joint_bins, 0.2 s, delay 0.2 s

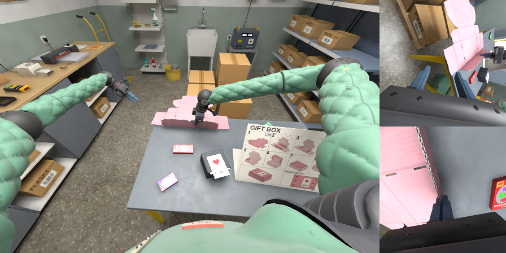R joints 91 50 -114 113 -99 56 -8, 708 -197 61, 9 19 -98, -95 32 -2, 3. L joints 76 30 -84 53 125 -83 -30, 973 184 120, -25 -65 -72, -64 -45 63, 60. Torso joints 716. Base. Head -13 47. Camera 143 -18 674, 66 -16 -74, -23 -97 0

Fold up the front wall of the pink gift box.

126 124 126 144 92 132 157 1 125 116 129 106 132 126 143 139 127 128 128 128 128 128
